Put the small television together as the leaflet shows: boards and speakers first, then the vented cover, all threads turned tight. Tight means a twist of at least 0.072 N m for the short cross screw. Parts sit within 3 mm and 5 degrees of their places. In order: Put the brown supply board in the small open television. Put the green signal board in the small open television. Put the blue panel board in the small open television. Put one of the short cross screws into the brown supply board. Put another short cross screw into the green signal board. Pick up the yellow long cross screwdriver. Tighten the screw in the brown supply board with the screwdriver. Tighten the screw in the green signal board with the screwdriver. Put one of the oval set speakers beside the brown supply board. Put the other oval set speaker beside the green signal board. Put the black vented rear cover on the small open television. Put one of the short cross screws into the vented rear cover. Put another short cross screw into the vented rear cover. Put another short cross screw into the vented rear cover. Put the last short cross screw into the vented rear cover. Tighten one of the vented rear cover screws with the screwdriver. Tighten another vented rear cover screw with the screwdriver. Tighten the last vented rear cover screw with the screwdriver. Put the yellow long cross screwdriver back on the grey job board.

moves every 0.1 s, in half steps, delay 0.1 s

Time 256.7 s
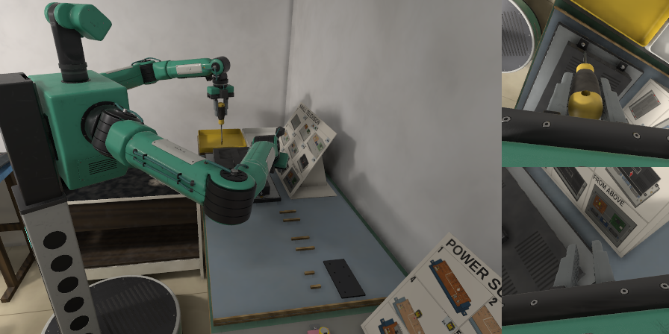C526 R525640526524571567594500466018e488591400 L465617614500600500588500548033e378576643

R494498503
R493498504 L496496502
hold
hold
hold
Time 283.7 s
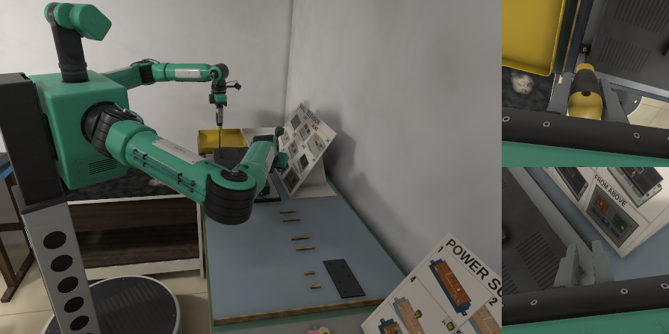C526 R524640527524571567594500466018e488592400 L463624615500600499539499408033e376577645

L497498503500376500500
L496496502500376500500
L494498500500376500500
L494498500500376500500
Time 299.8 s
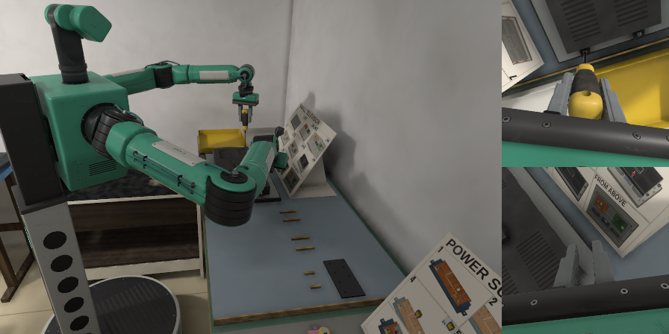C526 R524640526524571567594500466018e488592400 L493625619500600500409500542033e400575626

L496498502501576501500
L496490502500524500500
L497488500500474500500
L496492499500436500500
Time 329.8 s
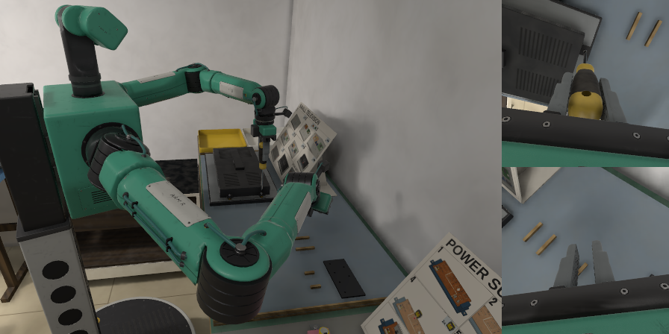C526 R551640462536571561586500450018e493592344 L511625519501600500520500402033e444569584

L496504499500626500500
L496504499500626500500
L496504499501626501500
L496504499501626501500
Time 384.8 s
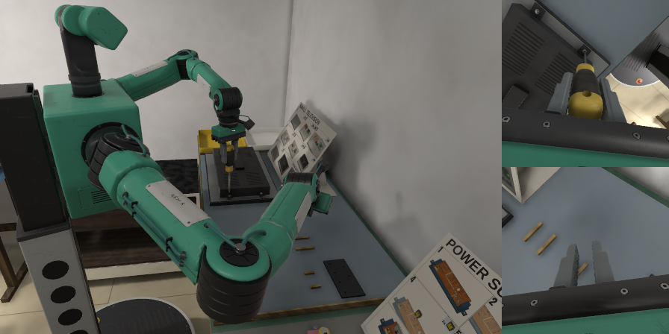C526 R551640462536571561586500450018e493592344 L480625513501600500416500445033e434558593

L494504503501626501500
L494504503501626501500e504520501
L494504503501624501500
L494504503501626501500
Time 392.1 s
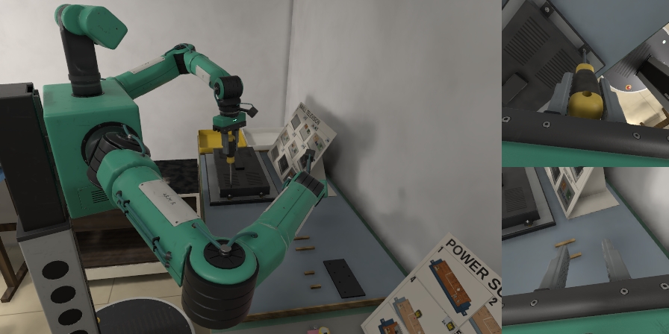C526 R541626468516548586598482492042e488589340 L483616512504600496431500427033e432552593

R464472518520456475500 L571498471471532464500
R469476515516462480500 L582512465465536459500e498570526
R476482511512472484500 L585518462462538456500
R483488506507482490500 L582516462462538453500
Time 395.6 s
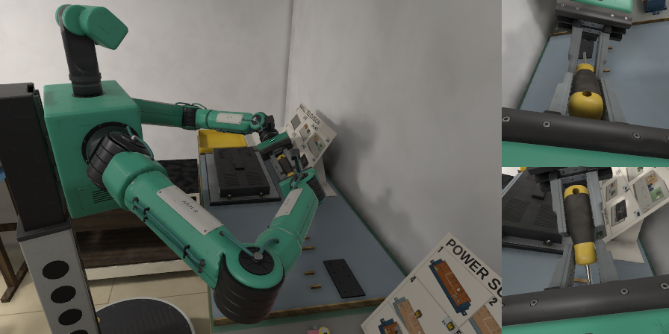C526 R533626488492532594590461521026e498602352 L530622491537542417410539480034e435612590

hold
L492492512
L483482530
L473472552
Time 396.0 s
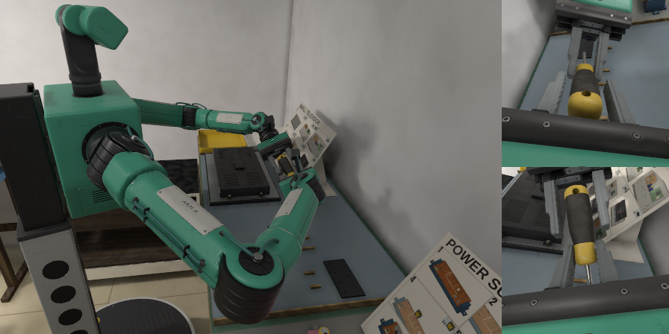C526 R533626488492532594590461520026e498602352 L529621491537542417410539480050e434612591

L467466568
R499486501 L470466565
R501468499497500500500 L476472549
R524474495492502503500 L485484527
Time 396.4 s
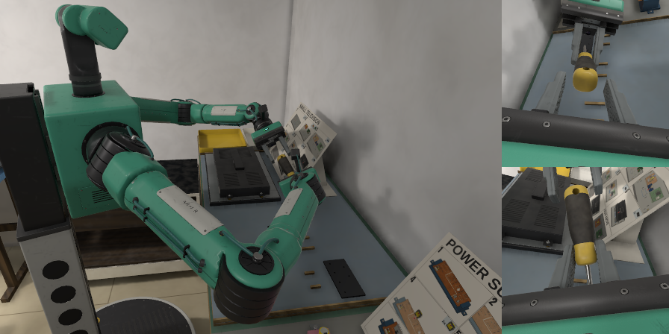C526 R533625488492532594590461520026e498602352 L524615503537542417410539479050e427610599

R559504490483504509500 L492492512
R589534484476506516500
R603550481471508519500
R604554482469510518500
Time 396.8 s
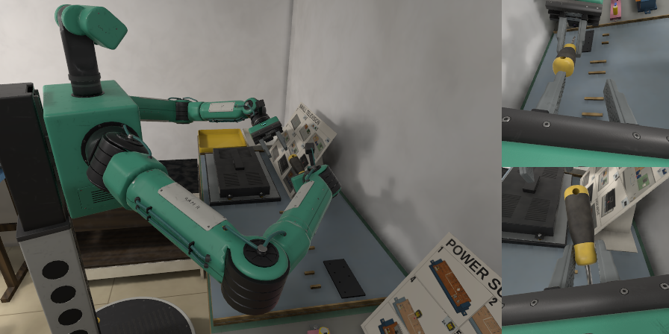C526 R544626485492542591593469522026e502601355 L522613507537542417410539480050e425609601

R604552482469510518500
R604552480469510518500
R604554480468508517500
R593562483472508515500
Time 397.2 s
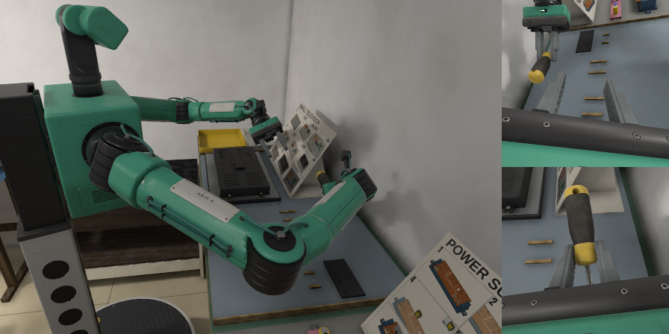C526 R567637481490559580597488521026e510602368 L522614507537542417410539480050e425609601

R573578486478508512500
R545588490486506506500
R520584497493502502500
R503568500
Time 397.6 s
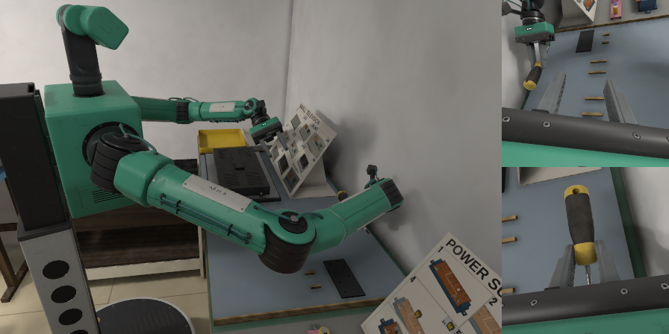C526 R583653478487570571598500518026e516605382 L523614507537542417410539480050e425609601

R497546500
R497526500
R496508502
R496500502
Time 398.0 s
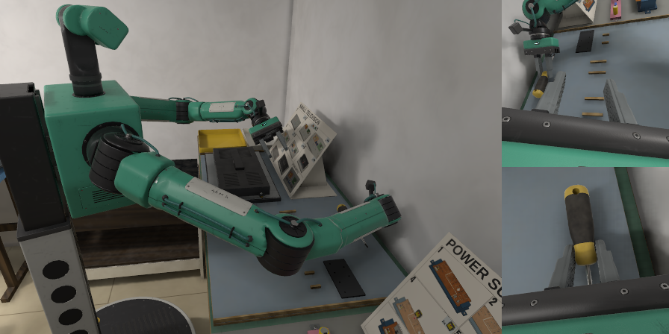C526 R584664478488570570598500518026e516610385 L522614507537542417410539480050e425609601

hold
hold
R497500500
R497504500
R497506500
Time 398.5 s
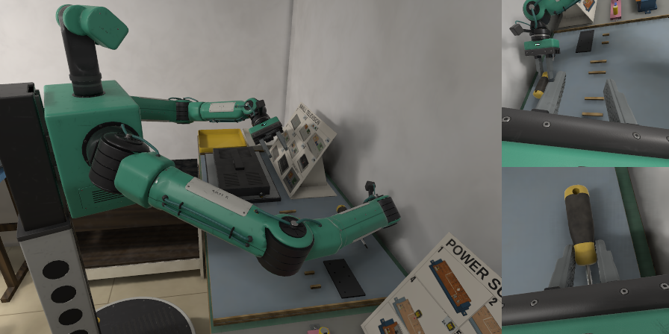C526 R584665478488570570598500518026e516610385 L522614507537542417410539480050e425609601

R497508500
R497508500
R497508500
R497508500
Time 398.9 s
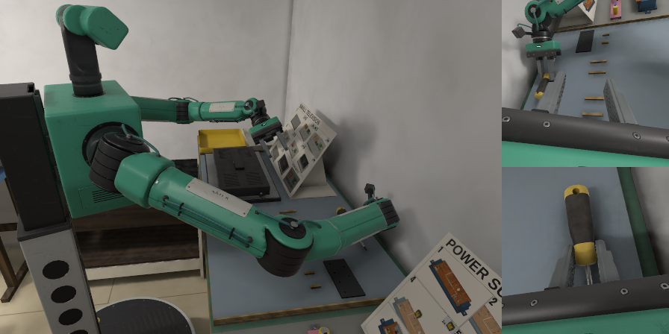C526 R584667478487570570598500518026e516611386 L522614507537542417410539480050e425609601

R497508500
R497496500
hold
hold
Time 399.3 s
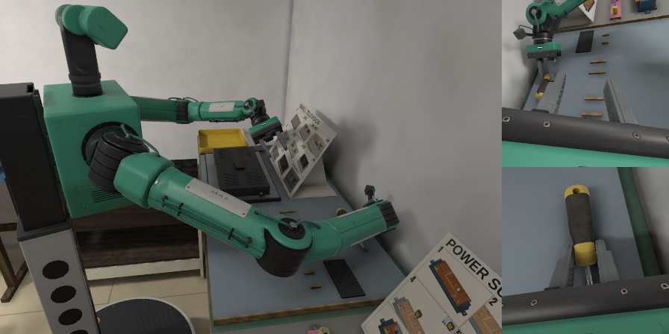C526 R584668478488570570598500517026e516612386 L522613507537542417410539480050e425609601

hold
hold
hold
R496498502500500500512
hold
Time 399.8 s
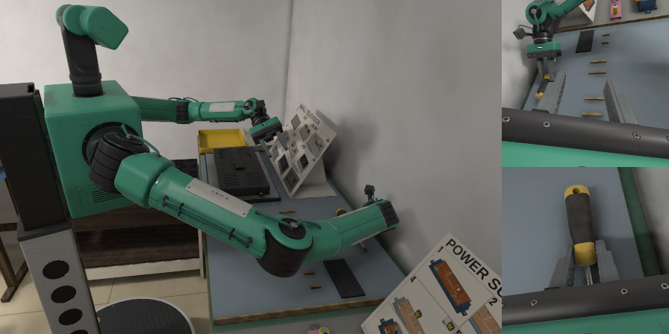C526 R584668478488570570598500518026e516611386 L522614507537542417410539480050e425609601

hold
hold
R499492501
R499474501
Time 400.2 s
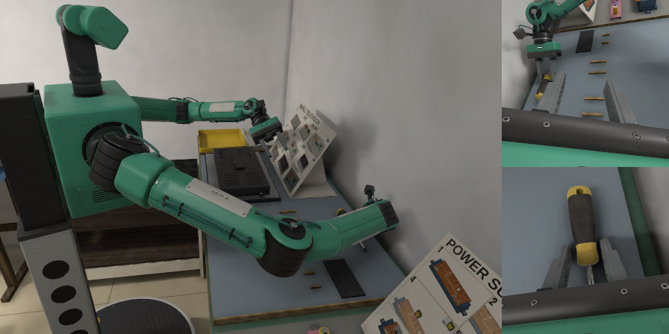C526 R584668478487570570598500518038e516611386 L522614507537542417410539480050e425609601

R497450500
R496424499
R498408493
R501400482
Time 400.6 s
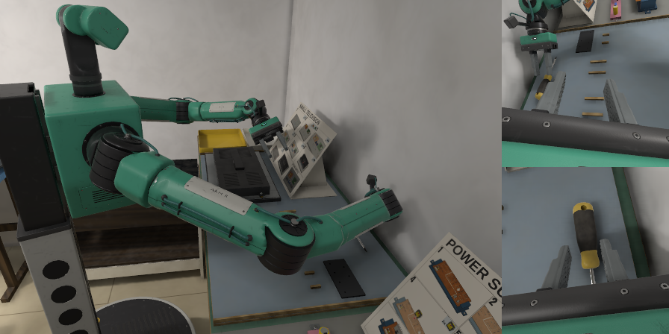C526 R584657478488570570598500517038e516608384 L522614507537542417410539480050e425609601

R503406467
R503422462
R504440460
R503458470
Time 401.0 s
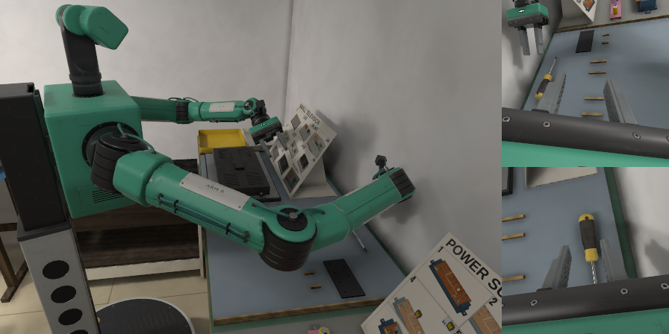C526 R585639471488570570598500517038e516600379 L522614507537542417410539480050e425609601

R501474482
R498488493
hold
hold
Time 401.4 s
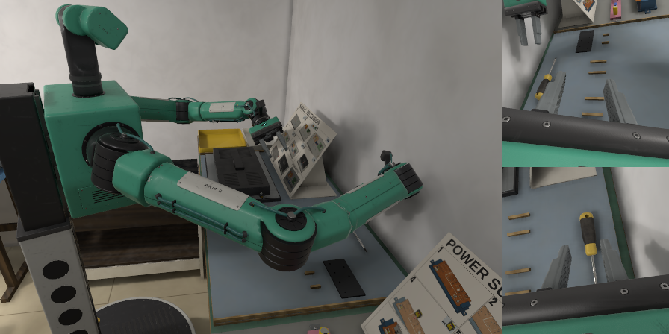C526 R586635467487570570598500518038e515598376 L522614507537542417410539480050e425609601

hold
hold
hold
hold
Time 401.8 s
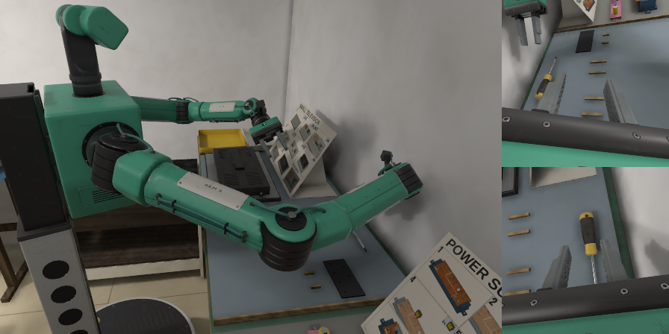C526 R586635467487570570598500518038e515598376 L522614507537542417410539480050e425609601

hold
hold
hold
hold
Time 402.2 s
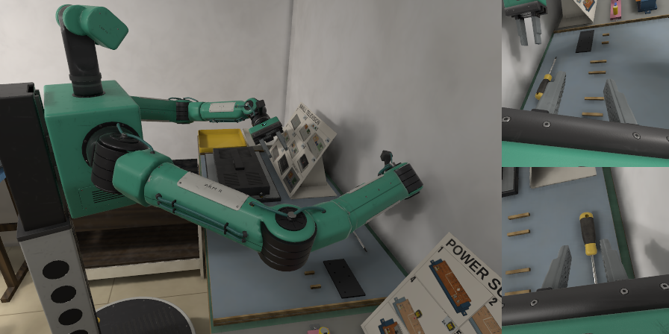C526 R586635467487570570598500518038e515598376 L522614507537542417410539480050e425609601

done
